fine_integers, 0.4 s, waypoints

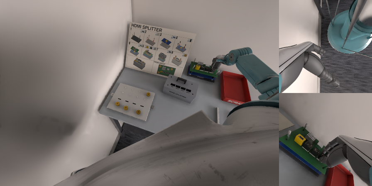R 369 -704 936, 1 0 -100, 71 -70 1, 9, tips 16 35 123, 21 59 125, 4 59 125. L -23 258 643, -71 0 -70, -70 3 71, 96, tips 15 12 123, 21 -106 124, 4 -106 125. Base. Head -26 57. Camera 92 -27 1480, 49 -23 -84, -43 -90 0
36868,-70389,93624,28918,12071,154,861,1585,3518,12345,2136,5877,12515,442,5882,12491,-2317,25782,64335,17273,-17766,-7156,9600,1513,1197,12310,2121,-10568,12423,408,-10622,12529,0,0,0,-4453,10011

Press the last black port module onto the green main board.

36435,-70162,91073,29059,12073,-8,0,2361,8165,9306,1886,2548,10615,499,4078,11612,-2237,25651,64412,17275,-17724,-7269,9600,1512,1196,12310,2121,-10564,12425,408,-10618,12530,-35,44,1,-4427,10012
